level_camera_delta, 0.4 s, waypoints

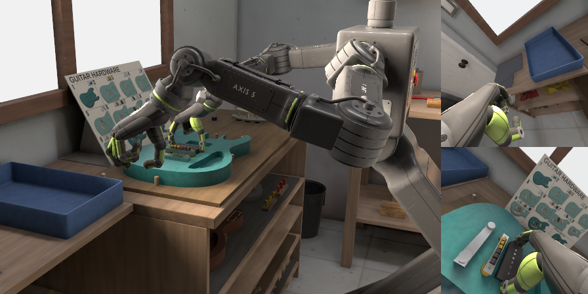R -94 426 1404, -1 100 -1, -91 -1 40, 81, tips 15 -2 124, 24 94 126, 7 94 125, -10 43 56, -22 42 50. L -150 311 861, 0 100 0, 100 0 -2, 11, tips 17 -28 106, 17 -65 108, 7 -44 74, -10 -40 66, -21 -39 59. Base. Camera 496, 0 29 96, 100 -1 0

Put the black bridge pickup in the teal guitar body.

R501485499500500500508t500497500i500504500m500506500r500499502l501499501 L500500500500501500500t500500500i501500500m500500500l499500500 B500501500
